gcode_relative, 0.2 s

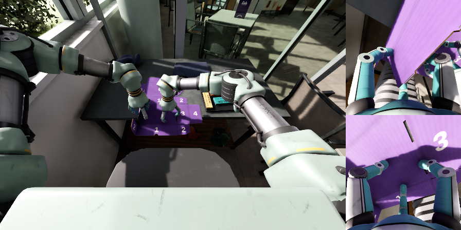R 512 27 817, -1 0 -100, -86 -51 1, 75, tips 0 -45 147, 39 22 146, -40 23 146. L 478 166 890, 0 -2 -100, 86 -50 1, 51, tips 0 34 147, 29 -17 146, -29 -17 147. Base. Camera 97 1 1402, 58 0 -81, 0 -100 0

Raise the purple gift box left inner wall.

T1 G91 G1 X0.1 Y-0.5 Z-0.1 A0.0 B0.0 C0.0 S60.1
T1 M100 (thumb) 0.0 1.0 -0.1
T1 M100 (middle) -0.1 -1.0 0.8
T2 G91 G1 X-0.3 Y-8.6 Z-3.4 A1.8 B0.1 C0.0 S49.9
